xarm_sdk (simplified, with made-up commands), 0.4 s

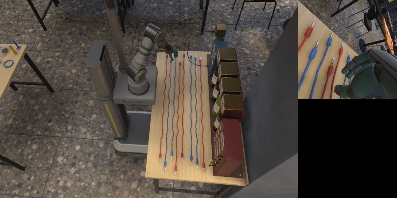R 293 337 118, 23 -21 -95, 49 87 -7, 25, tips 12 21 104, 18 58 106, 4 58 105. Base. Camera 271 -875 1476, -9 52 -85, 100 8 -5
arm.set_servo_cartesian([292.8, 337.3, 117.5, -175.7, 17.6, 151.8])
arm.set_gripper_position(259)
arm.move_thumb(12.5, 20.6, 104.1)
arm.move_index(17.7, 57.8, 105.7)
arm.move_middle(3.5, 57.8, 104.9)
base.move(0.0, 0.0, 0.0)

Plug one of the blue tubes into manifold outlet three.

arm.set_servo_cartesian([271.5, 385.9, 112.9, -180.2, 9.8, 132.3])
arm.set_gripper_position(257)
arm.move_thumb(12.5, 20.8, 104.1)
arm.move_index(17.7, 57.7, 105.8)
arm.move_middle(3.6, 57.8, 104.9)
base.move(-0.1, 0.0, 0.0)
